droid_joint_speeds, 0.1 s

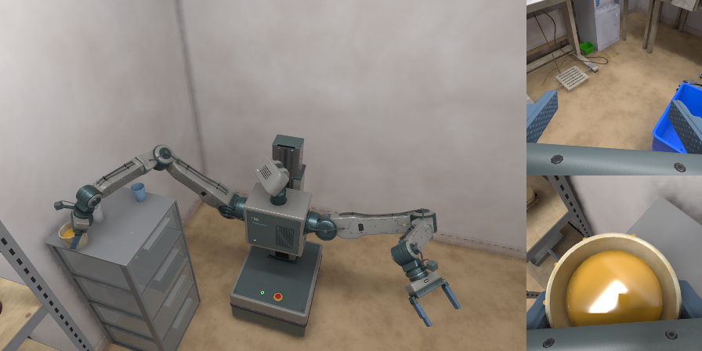R joints -8 134 72 115 -65 -145, 560 -713 33, 41 -40 -82, -70 -72 0, 87. L joints 29 107 112 59 -81 -123, 477 656 43, 63 64 -44, 69 -72 -8, 110. Torso joints 266. Camera 1171 295 1064, -74 -24 -63, -30 95 -1

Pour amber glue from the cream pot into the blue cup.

[0.13, 0.14, -0.09, 0.14, -0.19, -0.05, 0.32, 0.01, -0.01, 0.00, 0.00, -0.01, -0.01, 0.00, 0.000]
